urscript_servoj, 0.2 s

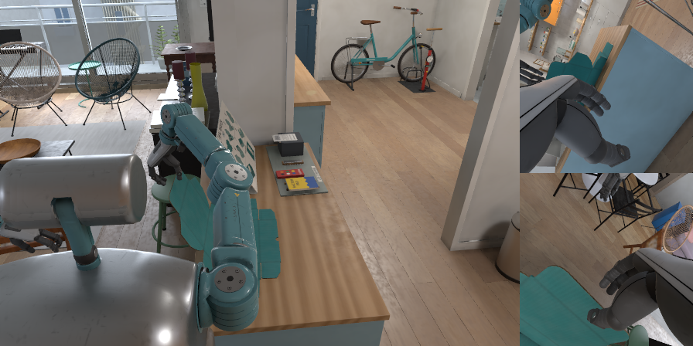R joints 105 2 -66 44 88 -91 -51, 597 -23 1132, 18 -26 -95, -1 96 -27, 36, tips 15 21 125, 21 73 125, 4 72 125. L joints 77 83 -74 102 130 -61 -92, 450 343 990, 34 -14 -93, 5 99 -13, 62, tips 15 -8 124, 21 -85 125, 4 -85 125. Torso joints 297. Base. Camera -424 -296 1737, 87 0 -50, -1 -100 -2
servoj([1.8377, 0.0302, -1.1500, 0.7738, 1.5399, -1.5968, -0.8922]) # right
rq_move(159) # right
set_thumb([0.015, 0.021, 0.125]) # right
set_index([0.021, 0.073, 0.125]) # right
set_middle([0.004, 0.072, 0.125]) # right
servoj([1.3518, 1.4451, -1.2882, 1.7784, 2.2635, -1.0560, -1.6138]) # left
rq_move(90) # left
set_thumb([0.015, -0.008, 0.124]) # left
set_index([0.021, -0.085, 0.125]) # left
set_middle([0.004, -0.085, 0.125]) # left
set_torso([0.297])
set_base([0.000, 0.000, 0.0000])

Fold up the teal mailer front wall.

servoj([1.8364, -0.0011, -1.1632, 0.7283, 1.5255, -1.5969, -0.9113]) # right
rq_move(186) # right
set_thumb([0.015, 0.027, 0.124]) # right
set_index([0.021, 0.069, 0.125]) # right
set_middle([0.004, 0.068, 0.125]) # right
servoj([1.3530, 1.4439, -1.2880, 1.7808, 2.2604, -1.0552, -1.6093]) # left
rq_move(91) # left
set_thumb([0.015, -0.008, 0.125]) # left
